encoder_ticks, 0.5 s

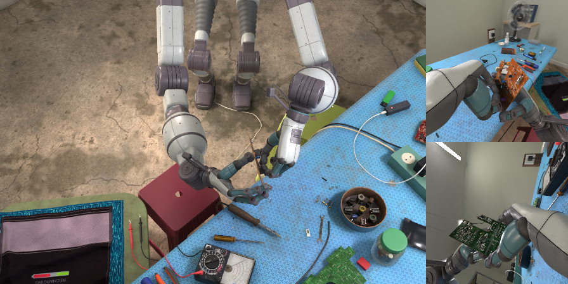R joints 89 -2 -20 55 133 -45 3, 989 133 151, -22 81 54, 98 21 8, 99, tips 21 -3 154, 30 121 155, 6 112 154. L joints 98 19 -17 88 36 -90 48, 978 143 157, 11 -51 -85, -97 -24 2, 0, tips 24 -47 133, 28 -66 135, 9 -54 85. Torso joints 165. Camera 1746 44 1397, -56 -3 -83, -6 100 0
3057,2027,1826,2679,3562,1531,2082,99,21,-3,154,30,121,155,6,112,154,3166,2260,1851,3051,2455,1025,2589,0,24,-47,133,28,-66,135,9,-54,85,165

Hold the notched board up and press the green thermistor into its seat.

3057,2027,1826,2679,3562,1532,2082,84,24,29,155,29,95,157,6,105,154,3166,2258,1850,3048,2454,1027,2589,0,24,-48,132,28,-64,134,9,-54,86,165
